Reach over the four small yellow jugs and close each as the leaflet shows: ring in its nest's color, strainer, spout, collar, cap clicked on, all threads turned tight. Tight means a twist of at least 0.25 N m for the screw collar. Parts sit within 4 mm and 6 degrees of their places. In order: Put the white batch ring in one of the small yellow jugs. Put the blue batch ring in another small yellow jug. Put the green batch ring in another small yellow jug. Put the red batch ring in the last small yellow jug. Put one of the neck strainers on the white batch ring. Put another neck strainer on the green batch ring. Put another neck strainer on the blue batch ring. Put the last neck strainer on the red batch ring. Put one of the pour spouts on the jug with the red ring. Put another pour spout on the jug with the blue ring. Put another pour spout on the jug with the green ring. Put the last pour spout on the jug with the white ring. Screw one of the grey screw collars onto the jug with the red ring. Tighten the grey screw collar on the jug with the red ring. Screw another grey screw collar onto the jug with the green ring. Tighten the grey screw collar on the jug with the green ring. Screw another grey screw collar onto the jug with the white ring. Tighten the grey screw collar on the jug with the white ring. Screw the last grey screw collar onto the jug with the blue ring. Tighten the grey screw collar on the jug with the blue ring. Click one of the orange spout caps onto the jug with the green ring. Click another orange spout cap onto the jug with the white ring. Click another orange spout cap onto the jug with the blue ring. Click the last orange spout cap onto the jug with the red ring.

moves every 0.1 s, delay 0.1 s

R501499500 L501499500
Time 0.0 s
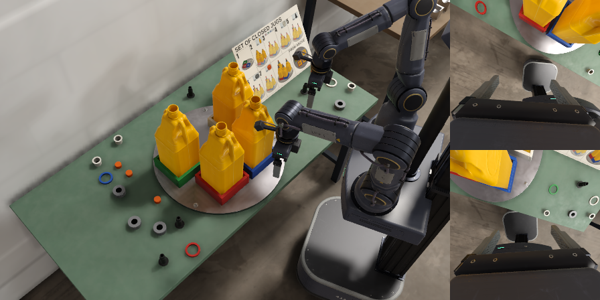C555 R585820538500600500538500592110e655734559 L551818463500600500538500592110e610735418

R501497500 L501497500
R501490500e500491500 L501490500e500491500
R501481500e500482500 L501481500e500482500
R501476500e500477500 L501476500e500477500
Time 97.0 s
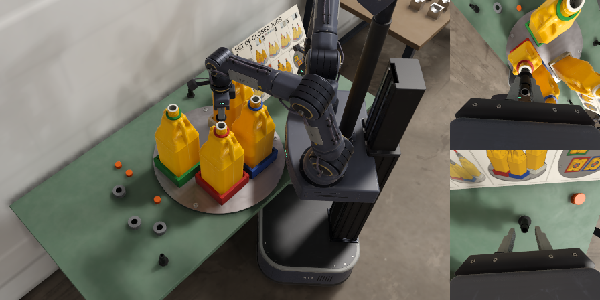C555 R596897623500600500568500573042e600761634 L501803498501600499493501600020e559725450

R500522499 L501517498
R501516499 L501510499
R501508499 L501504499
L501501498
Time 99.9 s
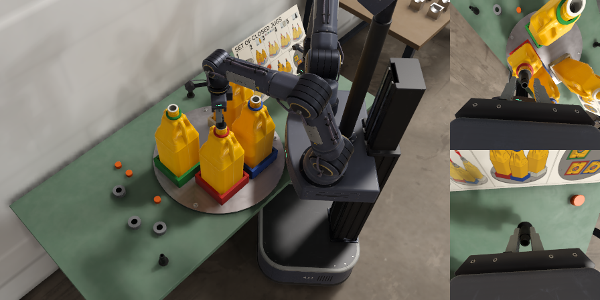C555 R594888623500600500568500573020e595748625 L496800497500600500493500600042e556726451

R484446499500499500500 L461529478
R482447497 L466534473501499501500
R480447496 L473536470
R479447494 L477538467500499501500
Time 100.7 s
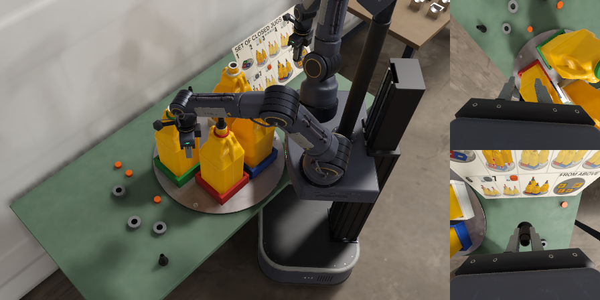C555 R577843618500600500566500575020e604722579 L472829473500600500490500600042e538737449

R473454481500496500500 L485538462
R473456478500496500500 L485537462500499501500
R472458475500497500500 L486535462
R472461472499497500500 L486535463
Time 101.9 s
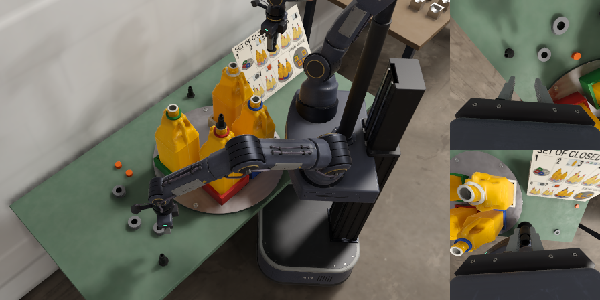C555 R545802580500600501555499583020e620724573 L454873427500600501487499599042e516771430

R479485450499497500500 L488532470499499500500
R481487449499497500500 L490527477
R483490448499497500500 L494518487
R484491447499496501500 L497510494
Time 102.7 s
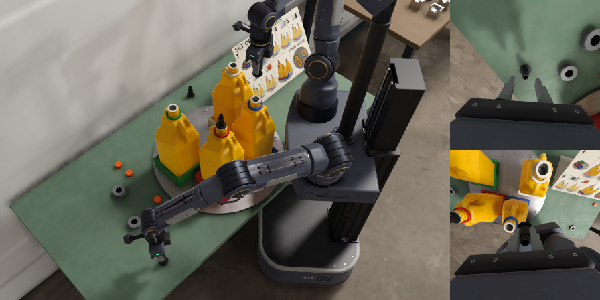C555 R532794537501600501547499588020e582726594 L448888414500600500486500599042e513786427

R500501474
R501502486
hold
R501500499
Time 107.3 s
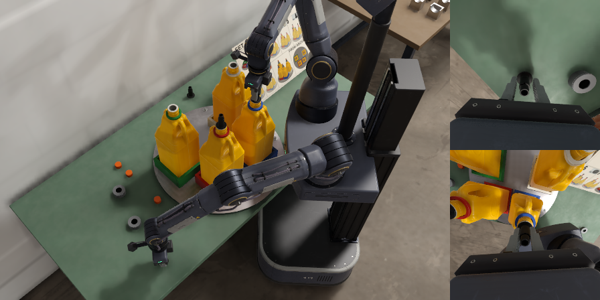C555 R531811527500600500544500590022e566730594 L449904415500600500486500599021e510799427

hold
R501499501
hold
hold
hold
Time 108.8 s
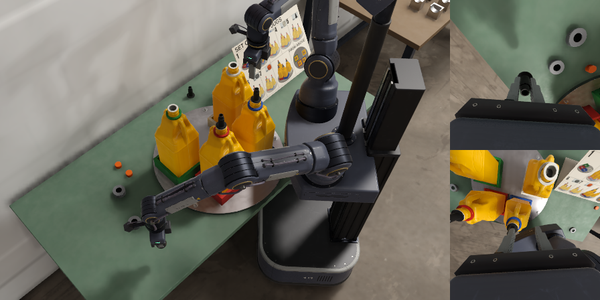C555 R530794546500600500544500590042e593724591 L449875423500600500486500599020e515774430

R490503558 L501448525
R488508556 L502450526
R485513555 L502450528
R484517552500499501500 L502452528
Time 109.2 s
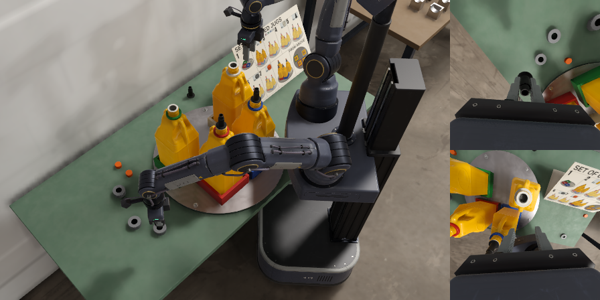C555 R524797569500600500543500590042e599723587 L449854433500600500486500599020e520760435

R481523549 L502453529
R478527546 L503453531
R475531542501499500500 L503453533
R474534539 L503454535
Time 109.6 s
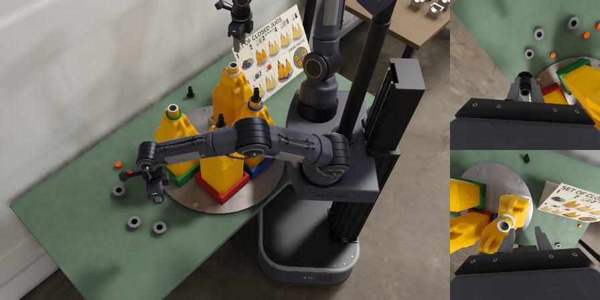C555 R513809590501600499542500591042e589725594 L450832448500600500486500599020e524751441

R473537534e465520533 L503457536
R471540530 L503458537
R471541526 L503460538
R470542523 L504461540
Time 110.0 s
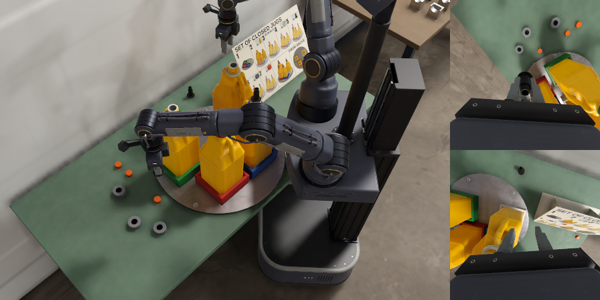C555 R503823601501600499542500591042e575734606 L450818461500600500486500599020e527746449

R469544521501499501500 L505464543
R468545518 L505466544
R468546515 L506469546
R468546513e462540517 L507471548
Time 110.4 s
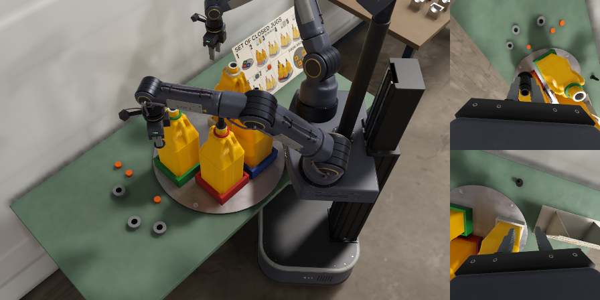C555 R490842609501600500541500591042e560747615 L452803480500600500486500599020e528744458

R468546511500499501500 L508476549
R468547509 L509479551
R468548508 L510484552
R470548507 L511488550
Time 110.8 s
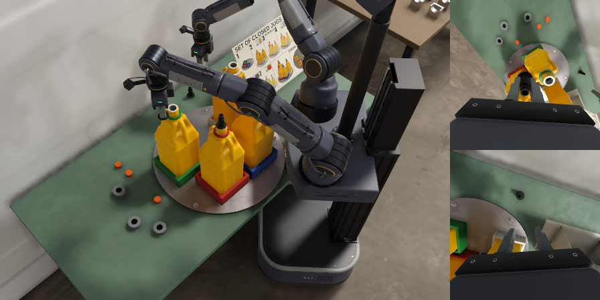C555 R477861615501600500541500591042e546764619 L455795501500600500486500599020e526746470

R471549504 L512494544
R473548503 L511498535
R477544501e475545496 L509501522
R484536500500499501500 L505502511
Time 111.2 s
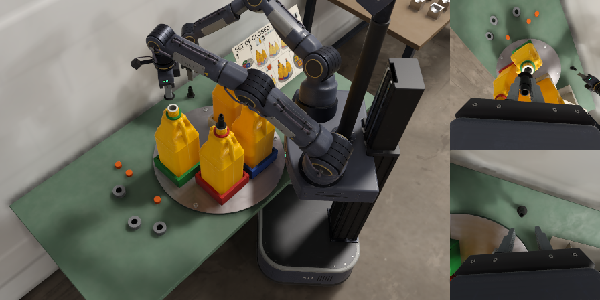C555 R466881617501600500540500591042e534782618 L458793517500600500486500599020e526749480

R491523498 L503502503
R496512497
R499504498
hold
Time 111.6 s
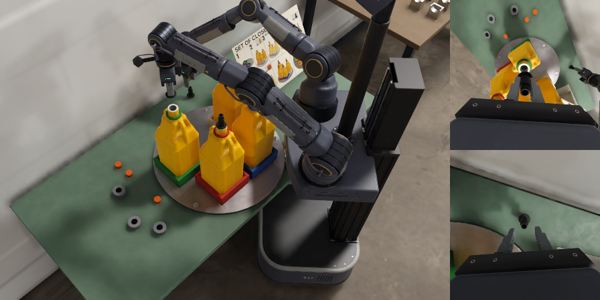C555 R464888617500600499540500592042e531788617 L459794518500600500486500599020e527749480

hold
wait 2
R501499498
R500499497 L502500497
R500498497
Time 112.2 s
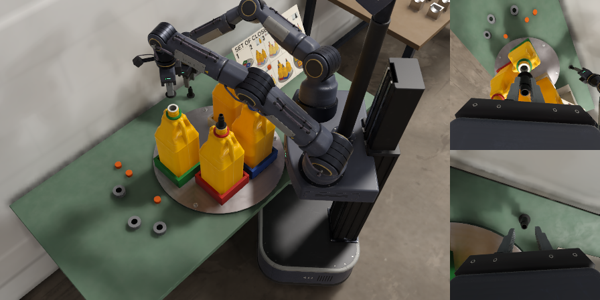C555 R464888617500600499540501592042e531788617 L459794518500600500486500599020e527749480

R500498497
hold
hold
hold
hold
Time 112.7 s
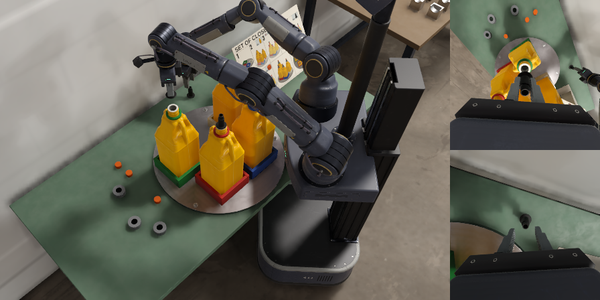C555 R464888616500600499540501592042e531788617 L459794517500600500486500599020e527748480

hold
L501499498
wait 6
R501513500 L502515498
R501527500 L502529498
R502533499 L502533498
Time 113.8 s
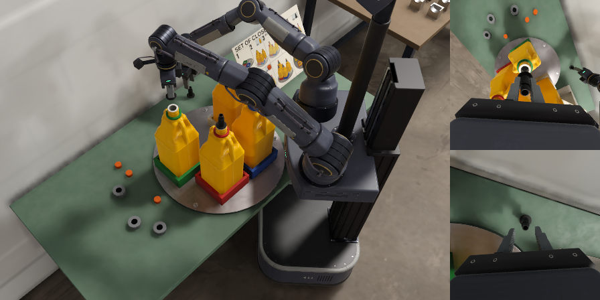C555 R464895616500600499540501592042e530792616 L459802517500600500486500599020e527748478

R501527500501500500500 L502524499
R502522499 L502517499
R501516499 L501510499
R501508499 L501504498
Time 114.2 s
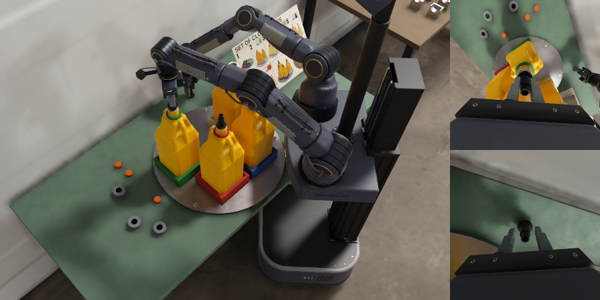C555 R464903617500600500540500592042e528799615 L459808517500600500486500599020e527747477

hold
hold
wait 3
L501501499
L501503499
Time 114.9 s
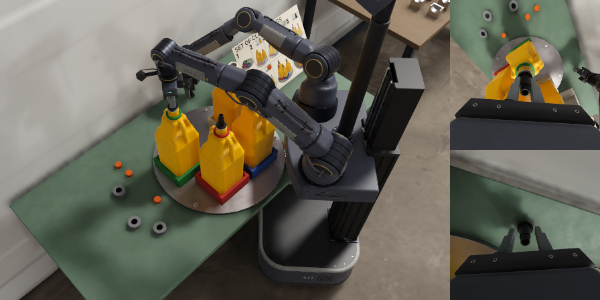C555 R464904617500600500540500592042e528799615 L459809517500600500486500599020e527747477

L501505499
L501506499
hold
hold
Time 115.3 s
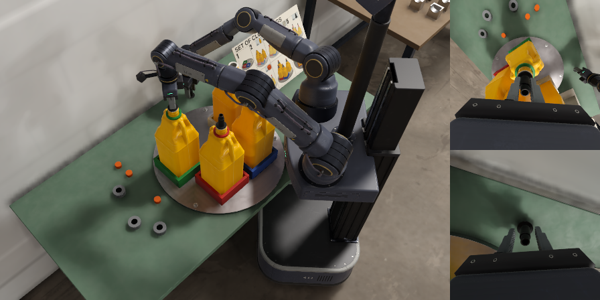C555 R464904617500600500540500592042e528799615 L459811517500600500486500599020e526748477

hold
R500499499500500500460 L501500499500500500517
R500499499500500500460
R501499499500500500460
hold
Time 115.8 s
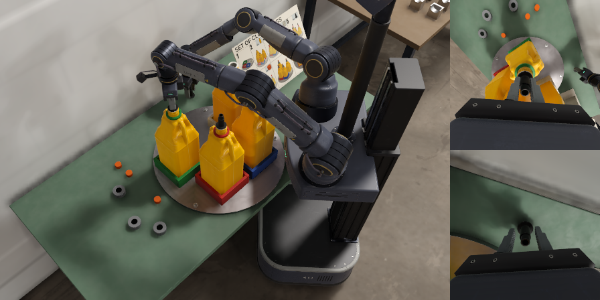C555 R464904616500600500540500592037e528799615 L459811517500600500486500599020e526748477

R501498500500500500463
hold
hold
R501499499
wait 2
R501487499 L502488499
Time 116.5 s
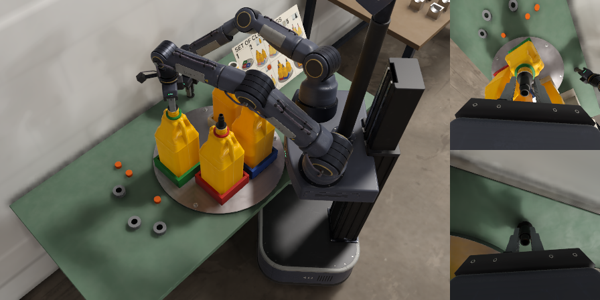C555 R464904617500600500540500592020e528799615 L459811517500600500486500599037e526748477

R501474497e505485504 L502475498500500501532
R503462491 L501462494
R507456484 L500457487
R509450478 L498462472
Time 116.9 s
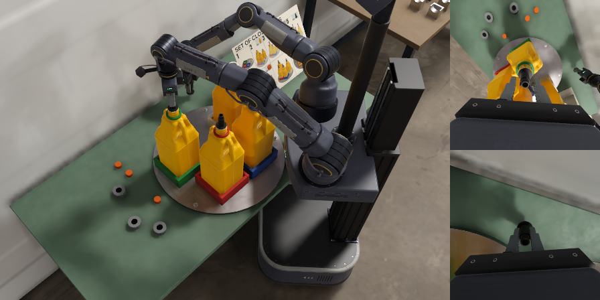C555 R465894615500600500540500592020e531788616 L459800516499600500486500599046e528747477

R510448474 L497474457500501499500
R511447471 L494495447
R511448471 L493515448
R512448471e514464492 L492533454
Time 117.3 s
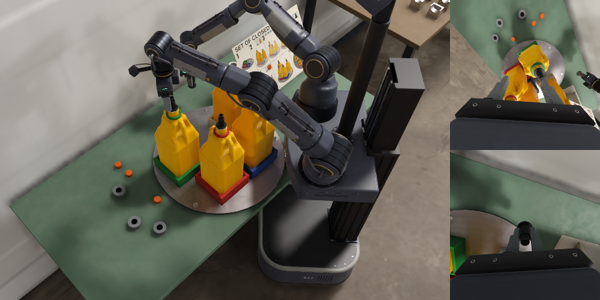C555 R469873604500600500540500592020e536770614 L457793499500600500487500599069e529744467

R513448472e516467493 L492541461
R514449472 L492546467500501501500
R515449473 L493548470
R516447473 L493550471e489512482
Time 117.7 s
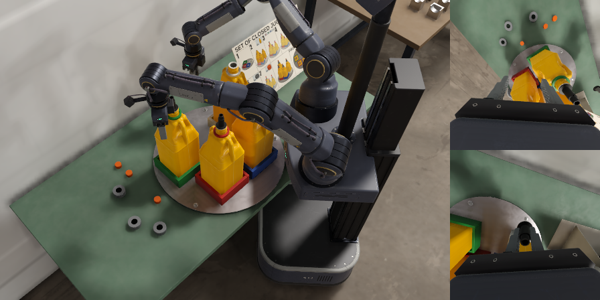C555 R474852593500600500540500592020e543755610 L453810484500600500488500599069e527745458

R517449474 L493549473
R518448474 L493551473
R519450476 L493549473
R522451478e523478491 L493549473500501500500
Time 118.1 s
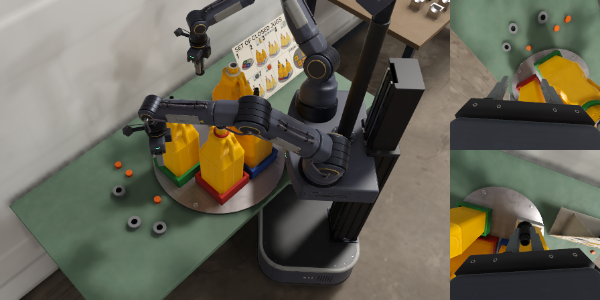C555 R481831583500600500540500592020e553743605 L450832472500600500488500599069e522751452

R525451479e526479492 L492549473
R530451481e530479490 L493551473
R533453483e533479489 L493550473
R537456486 L494549473
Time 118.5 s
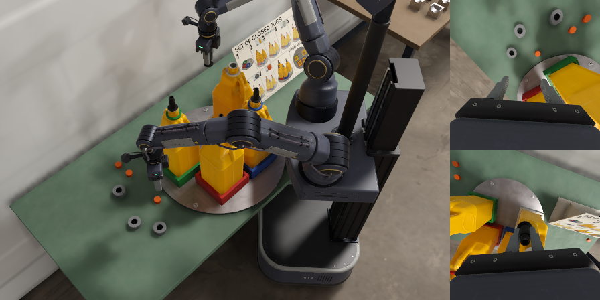C555 R492811575500600500540500592020e566734601 L447853461501600500489500599069e516762448

R540460489 L494550473500501501500
R538469492 L494550475
R534478495 L495551477
R523488498 L496545483
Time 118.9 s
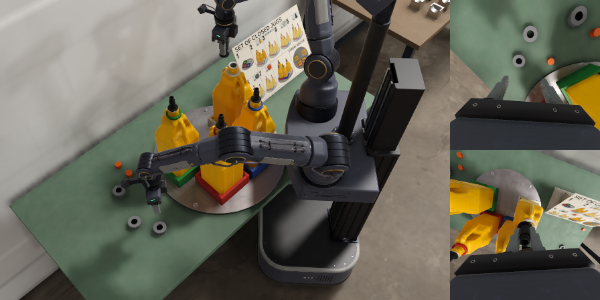C555 R507796570500600500540500592020e583727595 L444874451500600500490500599069e510776444

R514495500 L498537490
L499524496
L501513498
R501500500
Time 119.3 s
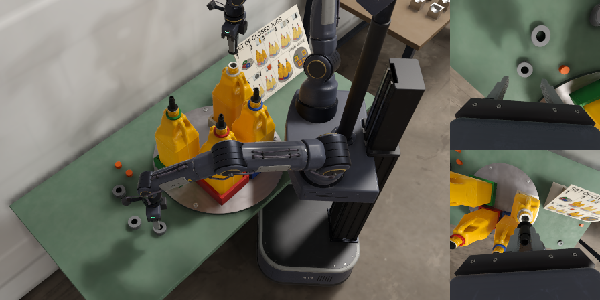C555 R512794570500600500540500592020e586726594 L443887447500600500490500599069e508784443

L501501500500501500500
hold
hold
hold
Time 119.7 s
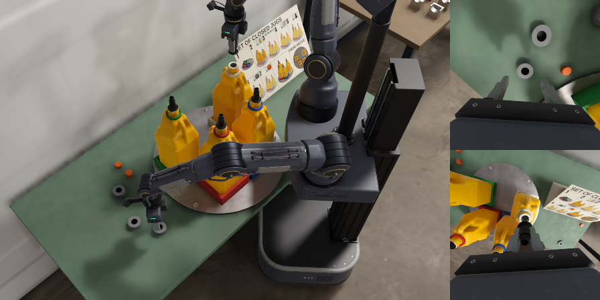C555 R512794570500600500540500592020e586726594 L443888447500600500491500600069e508785443

hold
L501498501
R502500501 L501498502
hold
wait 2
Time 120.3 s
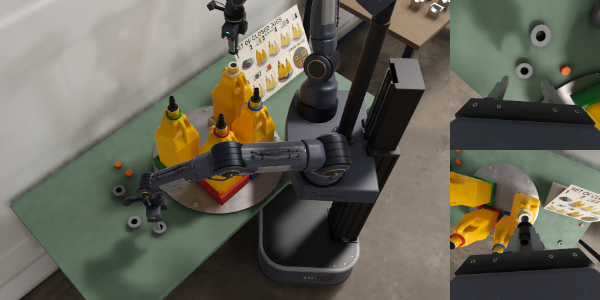C555 R512794570500600500540500592020e586726594 L443888447500600500491500600069e508785443

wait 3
R502514499 L501514499
R502528499 L501529499
R502532499 L501541499
R501526500 L500541499
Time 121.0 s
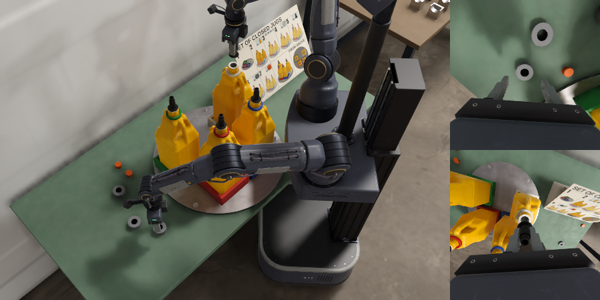C555 R512802570500600500540500592020e584726595 L443896447500600500491500600069e506793444

R501517500 L501533499
R502510500 L501520500
R502504500 L501510500
hold
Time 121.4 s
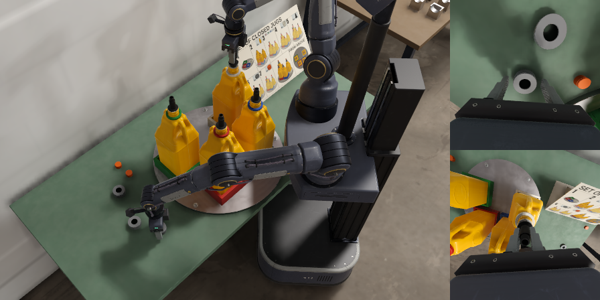C555 R512809570500600500540500592020e583727595 L443908447500600500491500600069e505802444

hold
hold
R500500500
hold
hold
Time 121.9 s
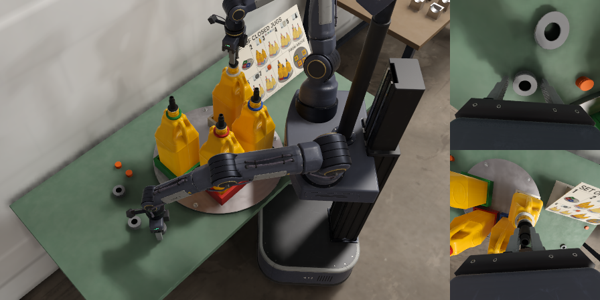C555 R512809570500600500540500592020e583727596 L443908447500600500491500600069e505802444

hold
R502501500
R502503499
R501504500
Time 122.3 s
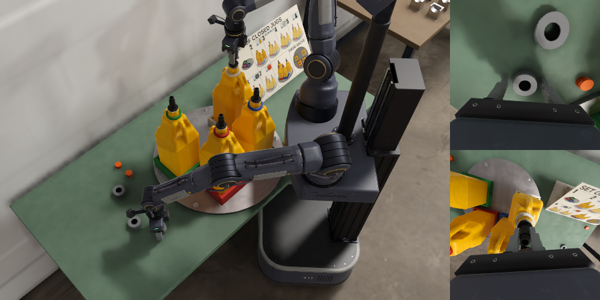C555 R512809570500600500540500592020e583727596 L443908447500600500491500600069e505802444

R501505500
R501504500
hold
hold
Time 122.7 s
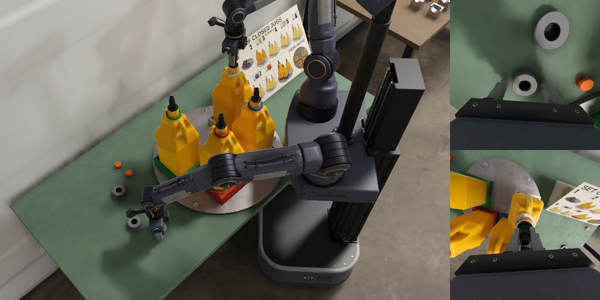C555 R512811570500600500540500592020e582727596 L443908447500600500491500600069e505802444

R501500500500500500517 L501499500500500500460
L501499500500500500460
L501499500500500500460
hold
L501499500500500500460
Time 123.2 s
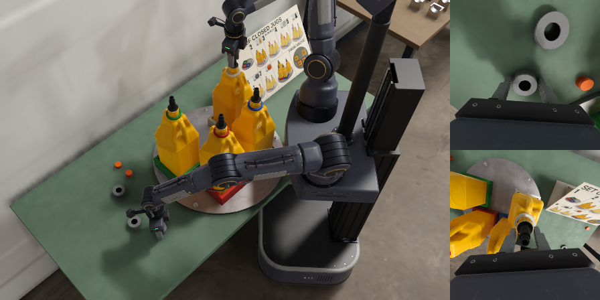C555 R512811570500600500540500592037e582727596 L443908447500600500491500600049e505802444

L501499500500500500490
L501499500500500501490
L501499500500500501490
hold
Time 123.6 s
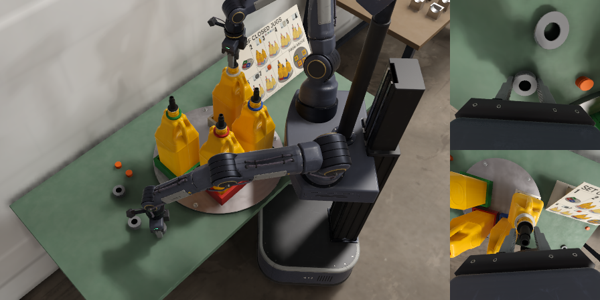C555 R512811570500600500540500592037e582727596 L443908447499600500491500600048e505801444

hold
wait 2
R502487500 L501488500500493500500
R502475500 L502475500500487500500
R502466505 L505460498500483500500
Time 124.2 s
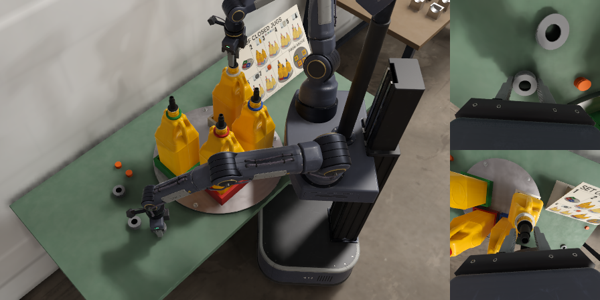C555 R512806570500600500540500592037e584726595 L443904447499600500482500598048e505797444

R504465512 L510453497500482499500
R506471524 L516448496500481500500
R507479534 L521447495500480500500
R506483542 L525445495500480500500
